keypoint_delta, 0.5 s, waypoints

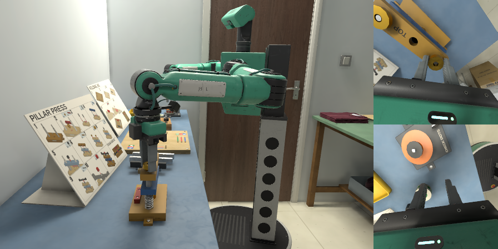R -102 311 1910, 1 100 -1, 97 -1 -26, 40. L -94 281 688, 1 100 0, 57 0 -82, 30. Base. Camera 431, 0 24 97, 100 -2 0

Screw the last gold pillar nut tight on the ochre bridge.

R500500500 L500498500514501492485500508 B500500500
